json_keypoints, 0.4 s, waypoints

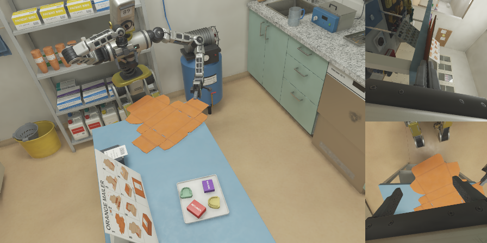R 266 -85 299, 0 0 -100, 0 100 0, 110. L 482 235 6, 77 -64 0, -1 -1 100, 2. Base. Camera 1831 -470 1165, -69 30 -66, 49 86 -11
{"right": {"points": [265.6, -85.2, 418.5, 265.7, -150.1, 298.5, 265.5, -20.1, 298.5]}, "left": {"points": [388.9, 311.4, 5.8, 481.5, 235.1, 17.0, 481.6, 235.2, -5.2]}, "base": [0.0, 0.0, 0.000]}

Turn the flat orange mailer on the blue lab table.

{"right": {"points": [265.8, -85.2, 417.3, 265.9, -150.2, 297.3, 265.7, -20.2, 297.3]}, "left": {"points": [451.4, 326.7, 5.8, 526.1, 232.8, 15.9, 526.3, 232.9, -4.1]}}
